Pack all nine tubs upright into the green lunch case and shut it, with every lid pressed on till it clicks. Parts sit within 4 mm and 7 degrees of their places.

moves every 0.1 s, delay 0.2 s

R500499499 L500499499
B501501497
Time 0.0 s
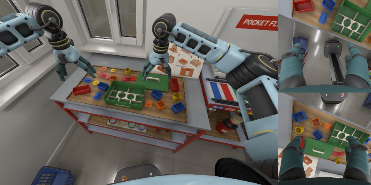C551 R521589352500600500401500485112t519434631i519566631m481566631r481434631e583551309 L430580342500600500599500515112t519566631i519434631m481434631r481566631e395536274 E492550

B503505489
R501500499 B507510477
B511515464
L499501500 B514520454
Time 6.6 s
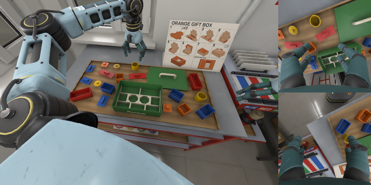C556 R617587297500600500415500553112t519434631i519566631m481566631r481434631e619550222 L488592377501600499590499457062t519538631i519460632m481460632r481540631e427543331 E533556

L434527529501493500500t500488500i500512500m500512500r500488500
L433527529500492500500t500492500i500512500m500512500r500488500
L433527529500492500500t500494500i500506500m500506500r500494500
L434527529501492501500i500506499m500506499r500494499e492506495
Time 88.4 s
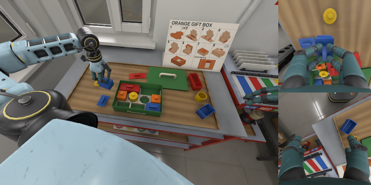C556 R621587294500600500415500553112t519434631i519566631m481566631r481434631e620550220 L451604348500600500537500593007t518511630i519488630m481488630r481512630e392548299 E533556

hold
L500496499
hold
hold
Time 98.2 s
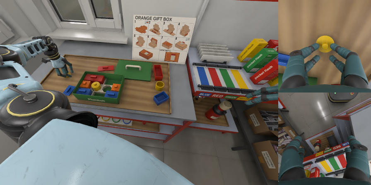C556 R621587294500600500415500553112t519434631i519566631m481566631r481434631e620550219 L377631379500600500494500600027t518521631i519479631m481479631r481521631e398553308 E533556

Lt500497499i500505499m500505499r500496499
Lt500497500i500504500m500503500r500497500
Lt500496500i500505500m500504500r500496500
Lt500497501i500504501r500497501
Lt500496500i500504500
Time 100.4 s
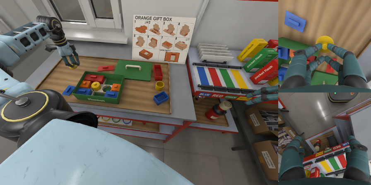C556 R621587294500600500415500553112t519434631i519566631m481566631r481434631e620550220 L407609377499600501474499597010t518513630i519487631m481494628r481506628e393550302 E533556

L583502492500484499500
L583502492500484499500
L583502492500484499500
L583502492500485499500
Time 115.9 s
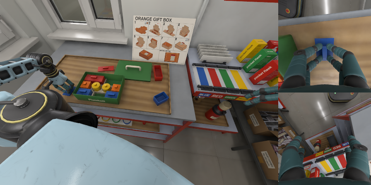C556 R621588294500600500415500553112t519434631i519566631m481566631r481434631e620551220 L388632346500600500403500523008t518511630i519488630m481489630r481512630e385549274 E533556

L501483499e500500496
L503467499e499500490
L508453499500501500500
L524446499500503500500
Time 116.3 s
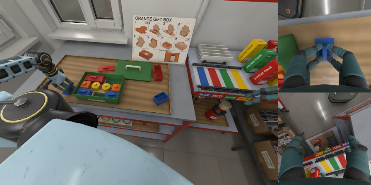C556 R621587294500600500415500553112t519434631i519566631m481566631r481434631e620550220 L389627346500600500403500523008t518511630i519488630m481489630r481512630e385548273 E533556

L541449498500506500500
L559463497500509500500
L571479497500511500500e501499513
L578492497500512499500e503504525
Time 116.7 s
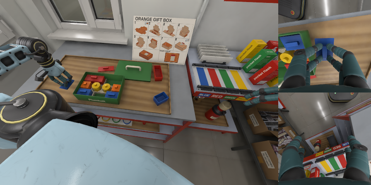C556 R621588294500600500415500553112t519434631i519566631m481566631r481434631e620551220 L402611346499600501405499530008t518511630i519488630m481489630r481512630e385547271 E533556

L581499497499512499500e504506533
L581501496500513499500e506506538
L581502496500513499500
L582502496500513499500
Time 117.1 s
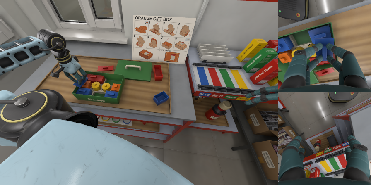C556 R621587294500600500415500553112t519434631i519566631m481566631r481434631e620550220 L424609345499600500409499541008t518511630i519488630m481489630r481512630e386547280 E533556

L582502496500512499500
L583503496500512499500
L582503496500512499500
L582502496500513499500
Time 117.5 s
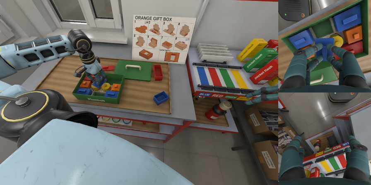C556 R621587294500600500415500553112t519434631i519566631m481566631r481434631e620550220 L454610345499600500416499555008t518511630i519488630m481489630r481512630e391549297 E533556

L582502495500513499500
L583502496500513499500e557511559
L583502496500512499500
L582502496500512499500
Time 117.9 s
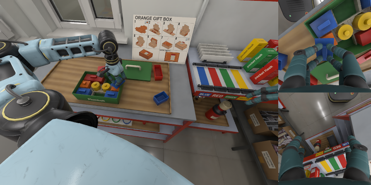C556 R621587294500600500415500553112t519434631i519566631m481566631r481434631e620550219 L477610344499600500424499565008t518511630i519488630m481489630r481512630e405553317 E533556

L582502496500512499500
L582502495500513499500
L582502495500513499500
L582502495501513498500e578504517
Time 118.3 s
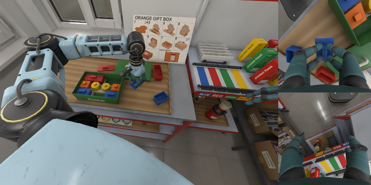C556 R621587294500600500415500553112t519434631i519566631m481566631r481434631e620550219 L503611344499600500433499574008t518511630i519488630m481489630r481512630e428556332 E533556

L581503496501512498500e579502510
L576505496501512499500
L569508496501511499500
L552510497501508499500
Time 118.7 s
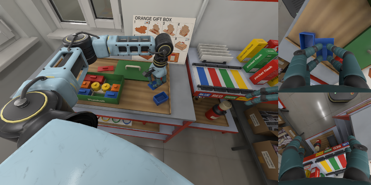C556 R620587294500600500415500553112t519434631i519566631m481566631r481434631e620550219 L529612343499600500444500583008t518511630i519488630m481489630r481512630e453557336 E533556

L534512497501505499500
L516509498
L506505499
hold
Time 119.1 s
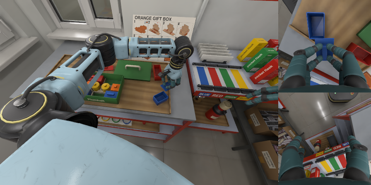C556 R620587294500600500415500553112t519434631i519566631m481566631r481434631e620550219 L542615342499600500450499587008t518511630i519488630m481489630r481512630e466558335 E533556

L500501500500500499500
hold
hold
hold
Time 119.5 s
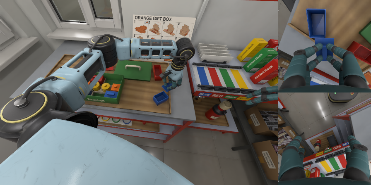C556 R620587294500600500415500553112t519434631i519566631m481566631r481434631e620550219 L543616343500600500451500587008t518511630i519488630m481489630r481512630e467558335 E533556

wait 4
L498499500
hold
hold
hold
L494500495
L489500489500501500500
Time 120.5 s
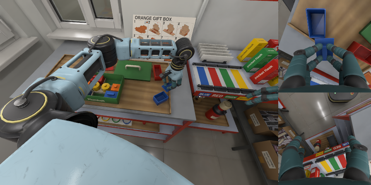C556 R620587294500600500415500553112t519434631i519566631m481566631r481434631e620550219 L543616343500600500451500587008t518511630i519488630m481489630r481512630e466558335 E533556

L480501479
L474501472500502500500
L474502473
L479502478
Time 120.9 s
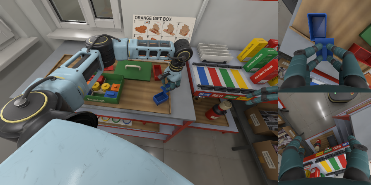C556 R620587294500600500415500553112t519434631i519566631m481566631r481434631e620550219 L539616339500600500451500587008t518511630i519488630m481489630r481512630e461559336 E533556

L484503483499501500500
L488504487
L491506490
L493509494
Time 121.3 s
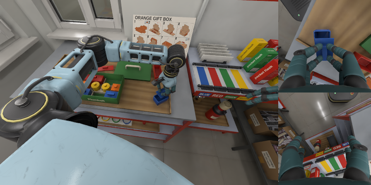C556 R620587294500600500415500553112t519434631i519566631m481566631r481434631e620550219 L532617331500600500453500588008t518511630i519488630m481489630r481512630e456560336 E533556

L496512496
L498514498
L499514499
L499513499
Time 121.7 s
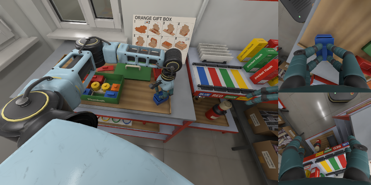C556 R620587294500600500415500553112t519434631i519566631m481566631r481434631e620550219 L531620330500600500453500588008t518511630i519488630m481489630r481512630e455561336 E533556

L499511499
hold
hold
hold
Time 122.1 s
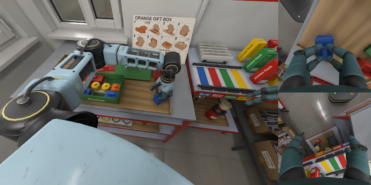C556 R621587294500600500415500553112t519434631i519566631m481566631r481434631e620550220 L532622330500600500453500588008t518511630i519488630m481489630r481512630e455562337 E533556

L499502500
L498493500
L498474500500501500500
L494454500
L476445499500505500500
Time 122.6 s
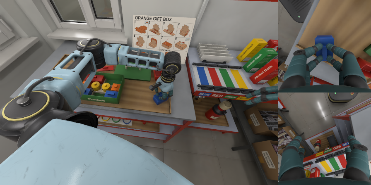C556 R620587294500600500415500553112t519434631i519566631m481566631r481434631e620550219 L531620330500600500453500588008t518511630i519488630m481489630r481512630e454561336 E533556

L455450500500509500500
L435465502500513500500e438483494
L424479504500515500500
L418488504499516501500
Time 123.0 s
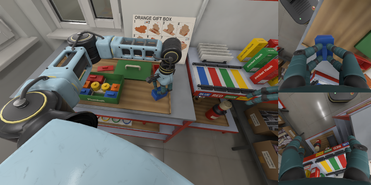C556 R620587294500600500415500553112t519434631i519566631m481566631r481434631e620550219 L523606330501600500458500591008t518511630i519488630m481489630r481512630e443555336 E533556

L417493503499516501500
L416494502499516501500
L416495502500517501500
L416495502500517501500e430494440
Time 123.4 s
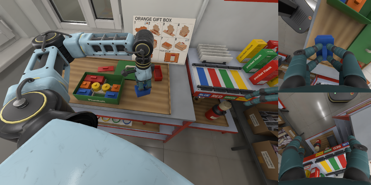C556 R621588294500600500415500553112t519434631i519566631m481566631r481434631e620551219 L494603331501600500477500597008t518511630i519488630m481489630r481512630e417553327 E533556

L416496502500517501500e437493433
L417495502500516501500e446495428
L418495503500516501500e456495425
L422498502500516501500e466496427
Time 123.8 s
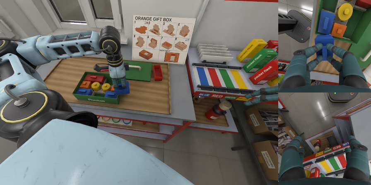C556 R621587294500600500415500553112t519434631i519566631m481566631r481434631e620550219 L471601333501600500493500600008t518511630i519488630m481489630r481512630e395550305 E533556

L428502501500514501500e477497435
L445506501500511501500e486497452
L463508500500507501500e493499470
L480507500
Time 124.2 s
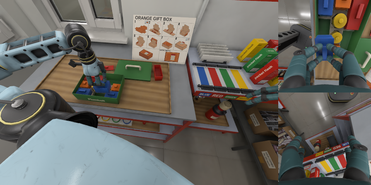C556 R621587294500600500415500553112t519434631i519566631m481566631r481434631e620550220 L444600334501600500511500599008t518511630i519488630m481489630r481512630e386548283 E533556

hold
hold
hold
hold
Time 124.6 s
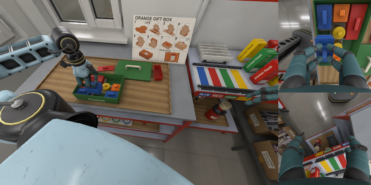C556 R621587294500600500415500553112t519434631i519566631m481566631r481434631e620550220 L440603334501600500515500599008t518511630i519488630m481489630r481512630e385548279 E533556

hold
hold
L501500499
L501500498
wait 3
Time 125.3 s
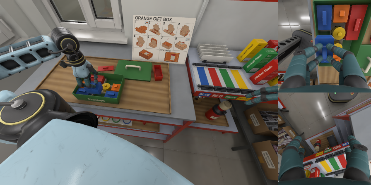C556 R621587294500600500415500553112t519434631i519566631m481566631r481434631e620550220 L440603334500600500515500599008t518511630i519488630m481489630r481512630e385548279 E533556

L500499499
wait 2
L500506499
L499514499
L499527499
L499535499
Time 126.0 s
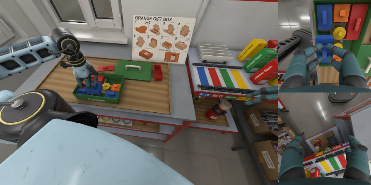C556 R621587294500600500415500553112t519434631i519566631m481566631r481434631e620550220 L440604334500600500515500599008t518511630i519488630m481489630r481512630e385548279 E533556

L499537499
L499533499
L499526498
L500521498e500503504
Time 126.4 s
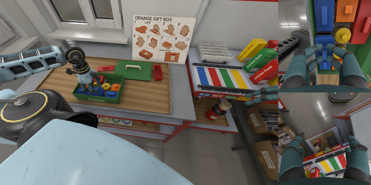C556 R621587294500600500415500553112t519434631i519566631m481566631r481434631e620550220 L439616334500600499515500599008t518511630i519488630m481489630r481512630e386547281 E533556

L500513498
hold
hold
hold
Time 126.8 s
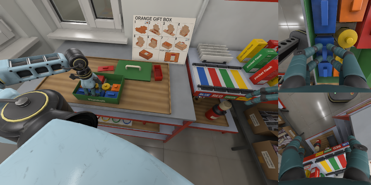C556 R621588294500600500415500553112t519434631i519566631m481566631r481434631e620551220 L439622334500600500515500599008t518511630i519488630m481489630r481512630e386548282 E533556

hold
L500499500t500494498i500510496m500510496r500490496
Lt500501500i500501500m500501500r500501500
L500498500t500502500i500498500m500498500r500502500
L500496501t500504500i500496500m500496500r500504500
L500491502t500506500i500494500m500494500r500505500
L500485507t500506500i500494500m500494500r500505500
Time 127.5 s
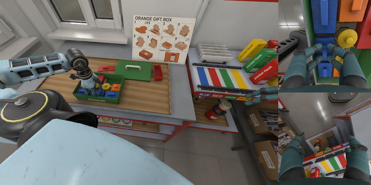C556 R621588294500600500415500553112t519434631i519566631m481566631r481434631e620551220 L439621334500600500515500599012t518514630i519486631m481487631r481515631e386548282 E533556

L499480523500498500500
L499478541501495500500i500498500
L498482560500493500500
L498489572500491500500
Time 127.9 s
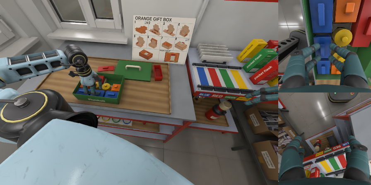C556 R621588294500600500415500553112t519434631i519566631m481566631r481434631e620551220 L439616340500600500513500599024t518520630i519480631m481481631r481520631e387549286 E533556

L498494578500491500500
L498497580501490500500t500500501
L498498581502491501500
L498500580502490501500
